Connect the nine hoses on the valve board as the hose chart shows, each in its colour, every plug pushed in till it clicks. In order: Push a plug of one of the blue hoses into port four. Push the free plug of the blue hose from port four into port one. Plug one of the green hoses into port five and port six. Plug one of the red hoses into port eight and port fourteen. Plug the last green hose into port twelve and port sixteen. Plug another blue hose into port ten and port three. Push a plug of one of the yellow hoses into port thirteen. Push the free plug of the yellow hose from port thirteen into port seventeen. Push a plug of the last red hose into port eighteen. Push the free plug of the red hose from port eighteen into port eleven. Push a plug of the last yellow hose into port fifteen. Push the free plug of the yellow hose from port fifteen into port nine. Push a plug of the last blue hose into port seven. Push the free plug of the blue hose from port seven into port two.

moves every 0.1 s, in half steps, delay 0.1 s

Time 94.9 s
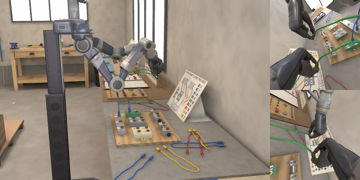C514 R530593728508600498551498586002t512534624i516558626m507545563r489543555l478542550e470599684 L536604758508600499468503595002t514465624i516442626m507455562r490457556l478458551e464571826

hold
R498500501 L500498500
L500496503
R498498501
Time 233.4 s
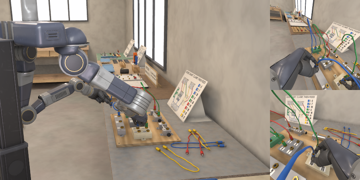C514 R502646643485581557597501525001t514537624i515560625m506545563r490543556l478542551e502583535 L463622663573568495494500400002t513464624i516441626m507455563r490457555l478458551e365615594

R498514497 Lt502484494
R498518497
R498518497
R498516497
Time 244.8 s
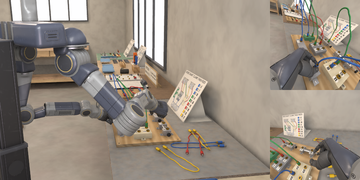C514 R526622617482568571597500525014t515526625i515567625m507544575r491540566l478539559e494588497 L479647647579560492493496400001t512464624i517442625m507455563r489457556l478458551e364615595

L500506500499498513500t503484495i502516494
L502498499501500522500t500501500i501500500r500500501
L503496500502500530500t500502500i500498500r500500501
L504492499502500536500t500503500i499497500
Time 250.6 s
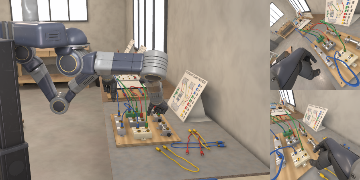C514 R520621613463584539570498571014t515526625i515567625m507544575r491540566l478539559e516540506 L471605632507600499494500400014t515473624i516433625m507457574r490460566l479461559e406605604

R483494490492468489500e491556474 L488452497502508509500e534478448
R478492487491456482500 L485442511506520518500e540470463
R472492486489446475500 L484440529509532526500e542466479
R469494488490442473500 L487458549512540533500e533472488
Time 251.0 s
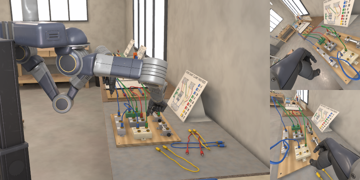C514 R518620610464590523549497587014t515526625i515567625m507544575r491540566l478539559e514548502 L469594632498600501486501401014t515473624i516433625m507457574r490460566l479461559e414600592

R466494488493442473500 L488482558516544538500e521482487
R463496487497442472500 L491500552519544536500e503494480
R459496485500442473500 L493510538520540530500e491506487
R457498485504442472500 L495510521515530521500
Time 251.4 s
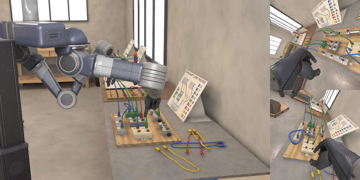C514 R511619607477597505507496600014t515526625i515567625m507544575r491540566l478539559e514551503 L466589644475595516455503411014t515473624i516433625m507457574r490460566l479461559e418596589

R455500489507442472500 L495508511511518512500
R451502494510442473500e499516508 L496504505506508505500
R448506496511442475500e499516508
R443508497514442475500e498520507
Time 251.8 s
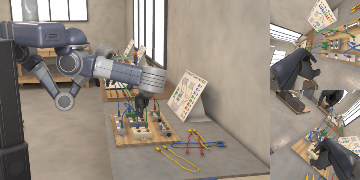C514 R503620604496600504462495592014t515526625i515567625m507544575r491540566l478539559e514554504 L466590647468590529441505419014t515473624i516433625m507457574r490460566l479461559e416598589

R440510499518442477500e495528506
R438512501520442480500e494530509 L496498498
R439514505523442483500e492536513
R436516507523442488500e490542517
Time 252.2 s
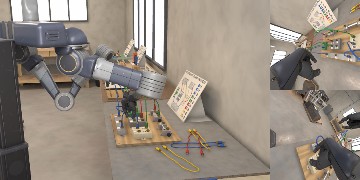C514 R492622605508598516429495570014t515526625i515567625m507544575r491540566l478539559e513559505 L466590647467590529441505419014t515473624i516433625m507457574r490460566l479461559e415598589

R435516510525442489500
R438518511526442491500
R439518512528442494500
R439518515528442497500e485544533
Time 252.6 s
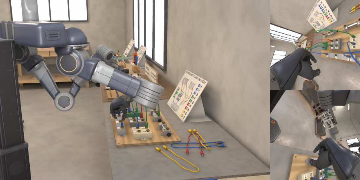C514 R477626607504592540404493526014t515526625i515567625m507544575r491540566l478539559e510569508 L466590647468590529441505419014t515473624i516433625m507457574r490460566l479461559e415598589

R442520515527442500500e488536541
R446520515528442504500e485536548
R447518516528444507500e483534552
R445518516523450508500e484528556
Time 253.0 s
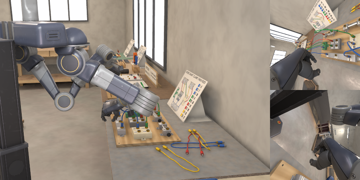C514 R464630611482581556402492480014t515526625i515567625m507544575r491540566l478539559e507578517 L466590647468590529441505419014t515473624i516433625m507457574r490460566l479461559e415598589

R445518516518460507500e485522553
R454514512512474503500e487514539
R468508506507488502500e491508522
R484504502
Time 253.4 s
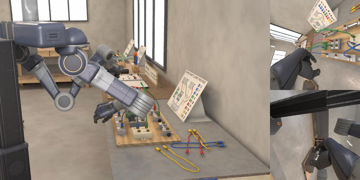C514 R452633615460571558414492450014t515526625i515567625m507544575r491540566l478539559e503583527 L466590647468590529441505419014t515473624i516433625m507457574r490460566l479461559e415598589

R493500500
hold
hold
hold
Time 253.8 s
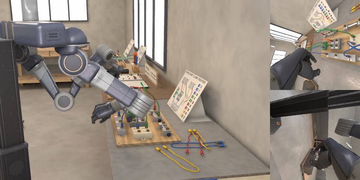C514 R450633615459570558414492449014t515526625i515567625m507544575r491540566l478539559e503584528 L466590647468590529441505419014t515473624i516433625m507457574r490460566l479461559e415598589

hold
L496498501
R496500498
hold
R497500500500498500500
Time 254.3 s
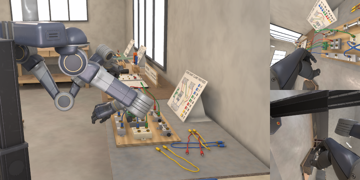C514 R450634615459571558414492449014t515526625i515567625m507544575r491540566l478539559e503584528 L465590647468590529441505419014t515473624i516433625m507457574r490460566l479461559e415598589

hold
hold
B502497500
B507489500
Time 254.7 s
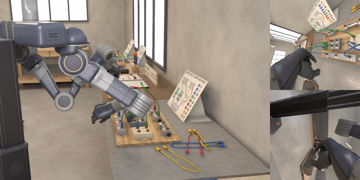C514 R450634615458570557415492448014t515526625i515567625m507544575r491540566l478539559e503584529 L465590647468590529441505419014t515473624i516433625m507457574r490460566l479461559e415598589

B513480500
B519471500
B524462500
B528455500
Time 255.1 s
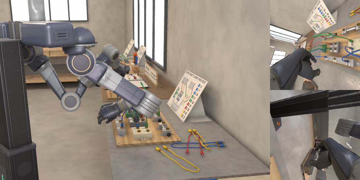C514 R461634613459571557415492448014t515526625i515567625m507544575r491540566l478539559e512584527 L476590645468590528441505419014t515473624i516433625m507457574r490460566l479461559e425598587

B531451499
B533448499
B534446500
B535446500
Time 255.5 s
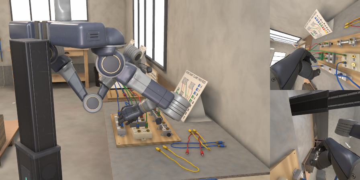C514 R488634606459570558415492448014t515526625i515567625m507544575r491540566l478539559e537584521 L503590639468590529441505419014t515473624i516433625m507457574r490460566l479461559e449598581

B534448500
B531452500
B527457500
B523463499
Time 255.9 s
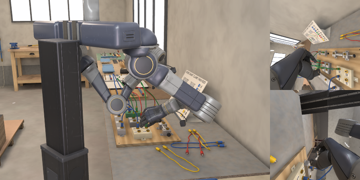C514 R515634600458570558415492448014t515526625i515567625m507544575r491540566l478539559e563584515 L530591633467590529441504419014t515473624i516433625m507457574r490460566l479461559e476598575

B519470499
B514479500
B507489500
hold
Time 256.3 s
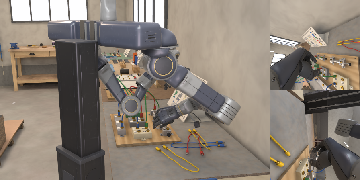C514 R528634597458570558415492448014t515526625i515567625m507544575r491540566l478539559e579584511 L544590629467590529441505419014t515473624i516433625m507457574r490460566l479461559e492598571

hold
hold
hold
hold
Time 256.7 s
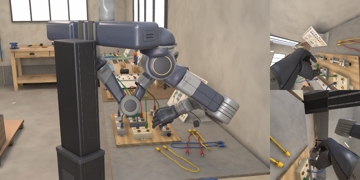C514 R527633597459571558415492448014t515526625i515567625m507544575r491540566l478539559e580584510 L542590629468590529441505419014t515473624i516433625m507457574r490460566l479461559e493598571

hold
hold
hold
hold
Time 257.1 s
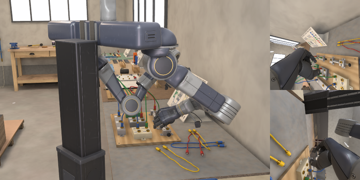C514 R528634597458570558415492449014t515526625i515567625m507544575r491540566l478539559e580584510 L544590629468590529441505419014t515473624i516433625m507457574r490460566l479461559e493598571

R497518500 L494510499502506503500
R502540499 L494524499509514508500
R504564499 L490546497518522514500
R504580499e479524513 L485564496523530518500
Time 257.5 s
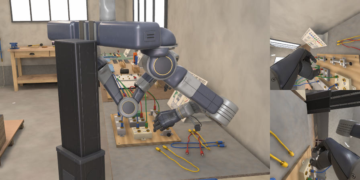C514 R528640597459570558415492449014t515526625i515567625m507544575r491540566l478539559e579585511 L543594629466587536435506424014t515473624i516433625m507457574r490460566l479461559e490600571

R502570499e483518515 L482572496524534519500
R500548500500502497500e485512511 L480572497525534517500
R499524498 L484556499518526511500
R499506498 L489536498512516506500
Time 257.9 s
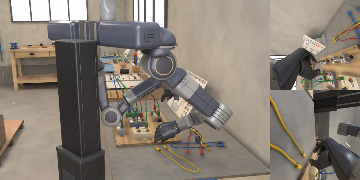C514 R529653597459571558414492449014t515526625i515567625m507544575r491540566l478539559e574590513 L539609630467574559418508444014t515473624i516433625m507457574r490460566l479461559e471610573

L496516498
L499504498501502502500
hold
hold
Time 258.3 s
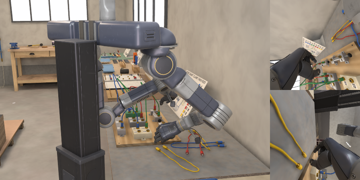C514 R529654597459571558414493449014t515526625i515567625m507544575r491540566l478539559e574590513 L539612630468570563415508448014t515473624i516433625m507457574r490460566l479461559e464612574

R497518500500506500500
R494538499500514500500
R494544499500512500500
R496540498500506500500t500505500i500496500
